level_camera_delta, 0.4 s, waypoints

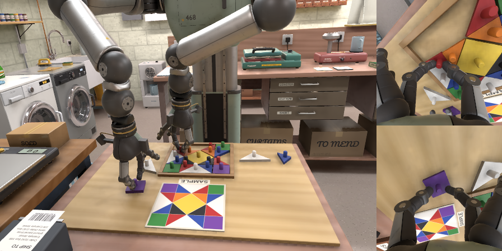R -170 405 655, 3 99 10, 31 -10 94, 22, tips 0 -21 145, 23 103 129, 0 19 147, -23 101 130. L -49 406 851, -7 99 8, 66 10 -74, 9, tips 0 14 145, 23 -95 135, 0 -12 147, -23 -95 135. Base. Camera 1243, -2 36 93, 100 6 0

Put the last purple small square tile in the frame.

R499500500500499501483t500510500i500500500m500492500r500502498 L500501500500500500503t500502500i500500500m500499500r500500500 B500500500
